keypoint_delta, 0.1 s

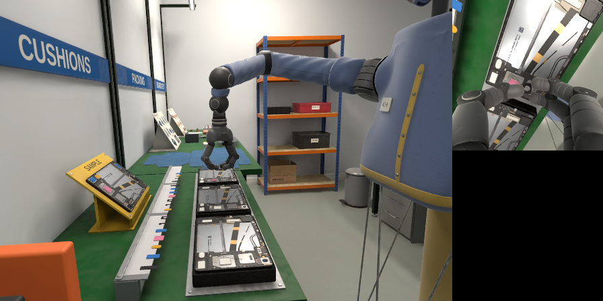R -32 287 1130, -1 100 0, 90 1 43, 10, tips 0 -18 158, 15 15 159, -15 15 160. Base. Camera 1163, -1 18 98, 100 3 0

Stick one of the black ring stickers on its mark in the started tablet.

R538499478505501508501501492t500501499i500500500m500499500
